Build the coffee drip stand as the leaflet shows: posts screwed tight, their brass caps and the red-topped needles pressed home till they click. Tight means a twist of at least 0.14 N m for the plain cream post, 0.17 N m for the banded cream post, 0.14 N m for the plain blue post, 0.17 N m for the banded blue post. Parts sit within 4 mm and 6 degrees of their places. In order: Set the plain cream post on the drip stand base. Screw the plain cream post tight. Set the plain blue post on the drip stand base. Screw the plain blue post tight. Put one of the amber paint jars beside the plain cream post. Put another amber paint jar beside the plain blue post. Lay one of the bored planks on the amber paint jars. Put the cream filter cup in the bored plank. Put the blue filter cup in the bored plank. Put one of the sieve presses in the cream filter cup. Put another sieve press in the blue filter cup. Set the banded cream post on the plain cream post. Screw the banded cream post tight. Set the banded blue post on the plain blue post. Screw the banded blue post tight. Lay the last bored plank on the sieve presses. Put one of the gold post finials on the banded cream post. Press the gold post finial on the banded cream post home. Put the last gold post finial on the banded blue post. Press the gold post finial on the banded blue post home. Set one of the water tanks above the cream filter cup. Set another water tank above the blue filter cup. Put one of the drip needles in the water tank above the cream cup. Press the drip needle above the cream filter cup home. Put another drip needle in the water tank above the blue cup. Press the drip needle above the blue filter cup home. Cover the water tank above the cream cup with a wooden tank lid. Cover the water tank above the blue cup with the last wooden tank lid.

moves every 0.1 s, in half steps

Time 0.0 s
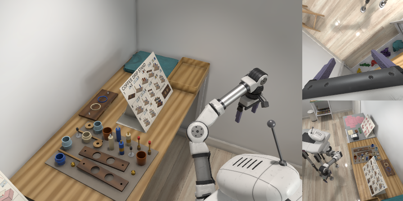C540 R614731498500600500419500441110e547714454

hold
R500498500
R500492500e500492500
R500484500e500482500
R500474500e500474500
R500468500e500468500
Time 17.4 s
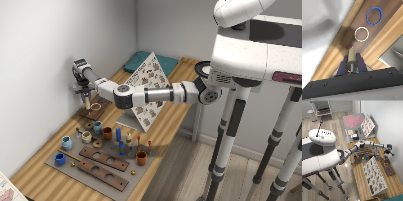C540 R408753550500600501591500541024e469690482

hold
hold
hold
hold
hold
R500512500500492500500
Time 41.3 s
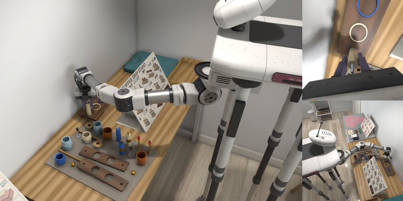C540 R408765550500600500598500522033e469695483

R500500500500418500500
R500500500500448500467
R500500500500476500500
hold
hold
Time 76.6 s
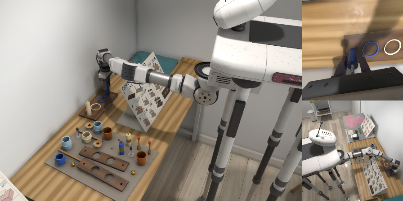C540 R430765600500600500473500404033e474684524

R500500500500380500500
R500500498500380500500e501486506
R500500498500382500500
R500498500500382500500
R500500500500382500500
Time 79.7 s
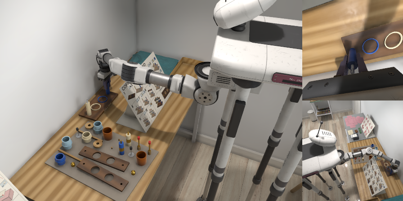C540 R430765600500600500457500410024e474685523

R500500500500584500500
R500500500500554498500
R500500500500526498500
hold
hold
R500500500500500500510
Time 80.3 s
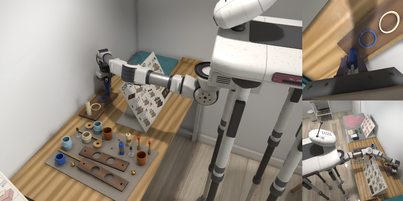C540 R430765600500600500423500436024e474686523

R500500500500500500509
hold
hold
R502500501500496500500
R500500500500478500500e502490501
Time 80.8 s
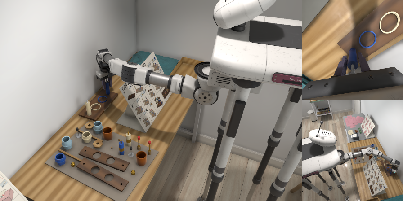C540 R430765600500600500425500434033e474686523

R500500500500452500500
R500498500500420500500
R500500502500396500500
R500500500500384500500
R500500500500382500500
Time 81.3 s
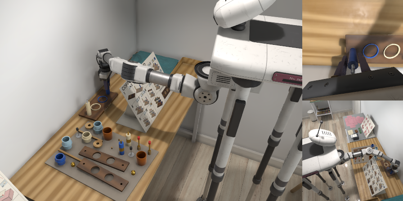C540 R430765600500600500494500400033e474684524

R500500498500382500500
R500500500500382500500
R500500500500382500500
R500500500500382500500e503486505
R500500500500382500500
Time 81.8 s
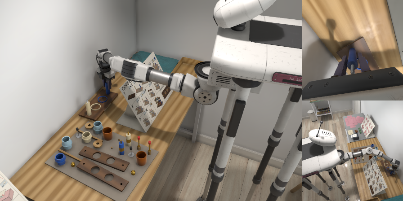C540 R430765600500600500582500443033e475682525

R500500500500382500500
R500498500500380500500
R500500500500384500500
R500500500500404498500
R500500500500430498467
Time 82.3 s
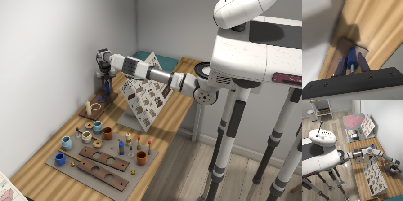C540 R430765600500600501596500527033e475680526

R500500500500462500500
hold
R500500500500498500500
hold
hold
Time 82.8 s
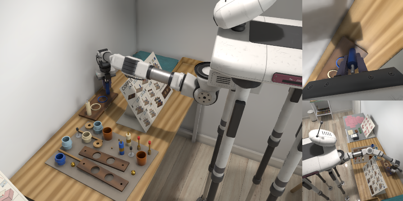C540 R430765600500600501590500543024e475679526

R500500500500504500500
R500500500500522500500
R500502500500548500500
R500502500500580500500
R500502500500604500500e499506496
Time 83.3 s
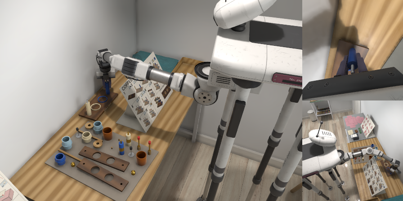C540 R430765600500600500599500514024e475680526

R500502500500616500500
R500502500500618500500
R500502500500618500500
R500502500502618500500
R500502500502618500500
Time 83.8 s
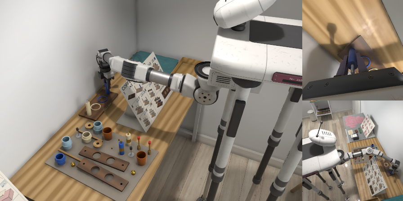C540 R430765600500600500556500417024e475683525

R500502500500620500500
R500502500500620500500
R500502500501618498500
R500502500502618500500
R500502500502614500500e498504500
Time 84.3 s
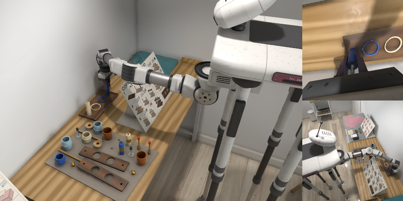C540 R430765600500600500457500410024e474685523

R500500500500596500500
R500500502500572500510
R500500500500540498509
hold
R500500500500502500500
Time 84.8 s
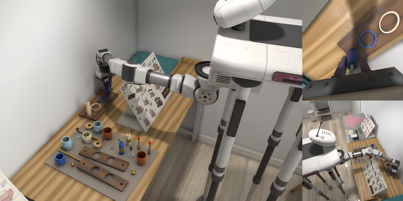C540 R430765600500600500423500436033e474686524

R500500502500496500500
R500498500500476500500
R500500500500452500500
R500500500500420500500
R500500500500396500500
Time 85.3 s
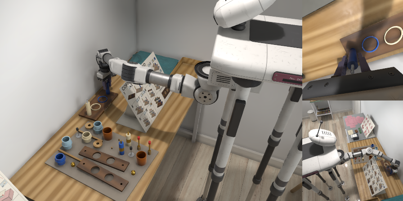C540 R430765600500600500455500411033e474685524

R500500500500384500500
R500500500500382500500
R500500500500382500500
R500500500498382500500e504488507
R500500500498382500500
